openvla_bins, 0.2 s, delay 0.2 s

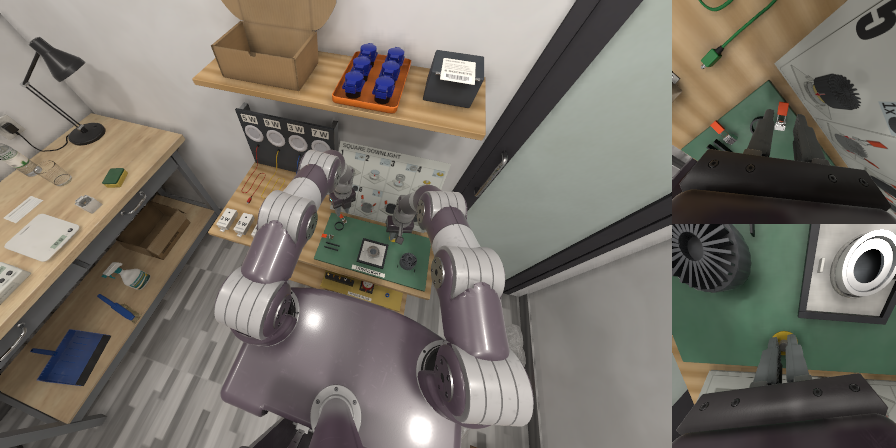R 239 51 1000, 0 51 86, -100 -3 2, 12. L 25 -55 1026, 0 51 86, 90 -37 22, 29. Base. Camera 1763, 0 -51 -86

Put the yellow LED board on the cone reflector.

125 123 116 128 128 128 0 128 128 128 128 128 128 80 128 128 128
